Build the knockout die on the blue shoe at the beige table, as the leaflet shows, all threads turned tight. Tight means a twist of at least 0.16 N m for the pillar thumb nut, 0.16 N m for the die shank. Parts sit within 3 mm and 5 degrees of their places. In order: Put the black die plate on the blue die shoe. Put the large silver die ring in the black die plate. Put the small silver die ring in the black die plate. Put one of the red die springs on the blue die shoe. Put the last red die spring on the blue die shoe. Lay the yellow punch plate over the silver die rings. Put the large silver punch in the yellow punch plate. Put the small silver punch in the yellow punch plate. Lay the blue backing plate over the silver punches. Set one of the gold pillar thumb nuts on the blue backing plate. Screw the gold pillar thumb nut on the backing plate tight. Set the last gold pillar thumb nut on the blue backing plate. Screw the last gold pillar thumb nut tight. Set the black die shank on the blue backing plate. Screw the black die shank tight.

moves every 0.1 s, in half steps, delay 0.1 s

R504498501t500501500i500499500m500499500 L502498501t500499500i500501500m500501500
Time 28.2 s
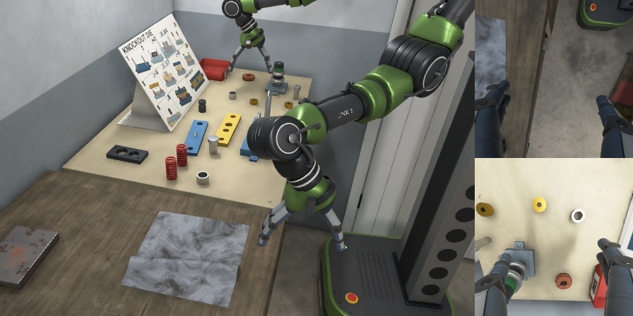C534 R522642607500600500401500512126t500425646i512574647m488574647e584556592 L540642386500600500599500488126t500575645i512426647m488426647e594570435

R501502498496498505500t500509500i500491500m500491500 L497494497499504504500t500491500i500509500m500509500
R493508496488492511500t500512500i500488500m500488500 L486490490499510510500t500488500i500512500m500512500
R479516492477480529500t500511500i500489500m500489500 L464480473496526520500t500489500i500511500m500511500
R463522491466464546500t500510499i500490499m500490499 L436466454493546529500t500489500i500511500m500511500
R455514497463442562500t500511500i500489500m500489500 L419452443494568527500t500489500i500511500m500511500
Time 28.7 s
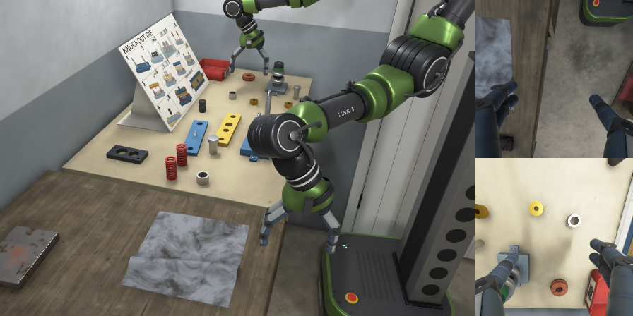C534 R519644606492599493400493507107t500437646i512561647m488561647e585557593 L537641384494600500598506480107t500563646i512438647m488438647e594570435

R452496507471422571500t500511500i500489500m500489500 L414442439497586516500t500489500i500511500m500511500
R468474524489404566500t500512500i500488500m500488500 L436448454499590496500t500489500i500511500m500511500
R489454536511394555500t500511500i500489500m500489500 L472462475499584475500t500500499i500500499m500500499
R521438548533390537500t500511500i500489500m500489500 L502478494494568469500t500493500i500506500m500506500
R553426553553390520500t500503500i500498500m500498500 L513486500490548478500t500497500i500504500m500504500
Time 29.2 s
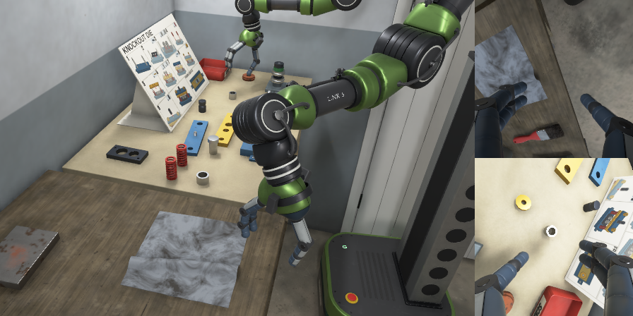C534 R511641608466588468422454457073t500454646i512545647m488545647e598568594 L524632374493600504574508433083t500551646i512451647m488451647e588564431

R592422548564392502500t500512498i500491499m500491499 L512490501490530491500t500495500
R629422536570394489500t500502500i500499500m500499500 Lt500494500i500505500m500505500
R663434514566396482500t500512498i500491499m500491499 Lt500484498i500511499m500511499
R684452491557398477500t500498500i500499500m500499500 L504498501498502499500t500495500i500504500m500504500
R689474472542398477500t500498500 Lt500503500i500498500m500498500
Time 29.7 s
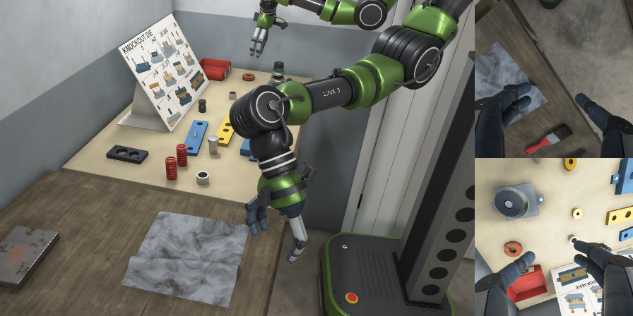C534 R532627616483598487476483404055t500465645i512537646m488537646e617581587 L526631374500600500561500421061t500538645i512460646m488460646e588566434

R685492460529402479500i500502500m500502500
R656502458518414482500 Lt500506500
R618506466510434488500 L503498503
R574504476504456493500
hold
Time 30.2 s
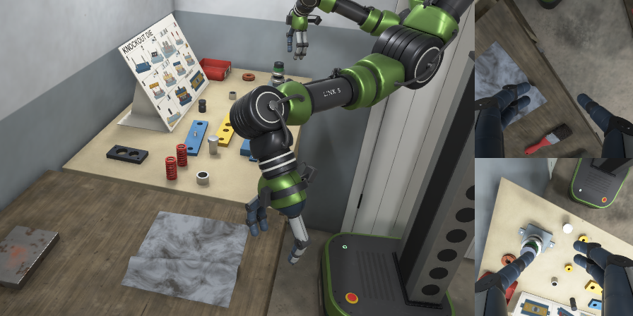C534 R563626609499600500533500405059t500461645i512538646m488538646e650590578 L526631374500600500561500421071t500545645i512456647m488456647e588565434

hold
hold
R504500501
hold
hold
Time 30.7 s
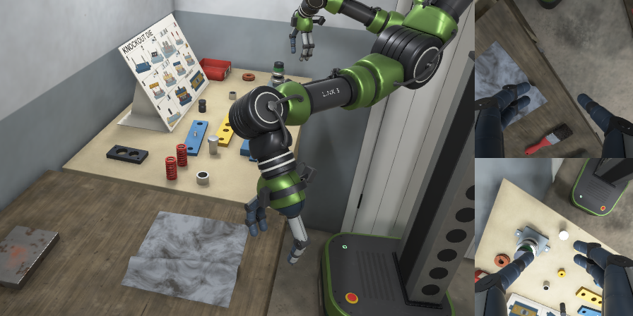C534 R565626607500600500539500408059t500461645i512538646m488538646e656590577 L525631374500600500561500421071t500545645i512456647m488456647e588565434

hold
hold
R505500504 L505496504
hold
hold
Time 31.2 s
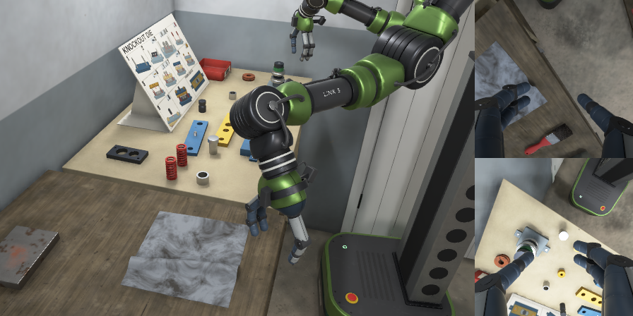C534 R566626608500600500539500408059t500461645i512538646m488538646e656590577 L526631374500600500561500421071t500545645i512456647m488456647e588566434

hold
hold
B500501498
B500504492
R502500501 B501510482
B502516470
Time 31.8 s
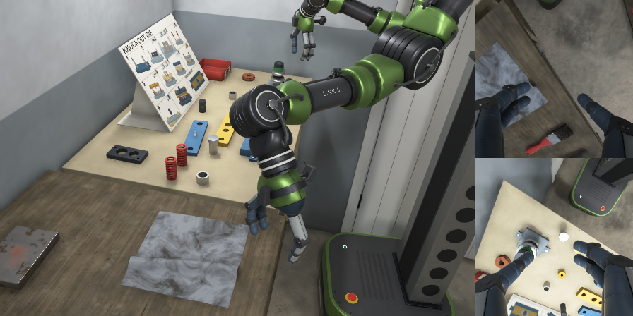C534 R567626608500600500538500408059t500461645i512538646m488538646e657590576 L525631375500600500560500420071t500545645i512456647m488456647e588566434

B502521460
B502525450
B503530442
B504534434
B505538428
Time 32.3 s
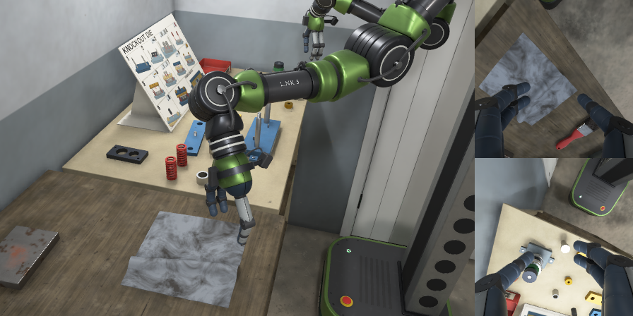C534 R578626611500600500524500403059t500461645i512538646m488538646e662590567 L502631387500600500548500412071t500545645i512456647m488456647e573566436

L502498501 B506540422
B506542418
B506543416
B506544416
B506543416
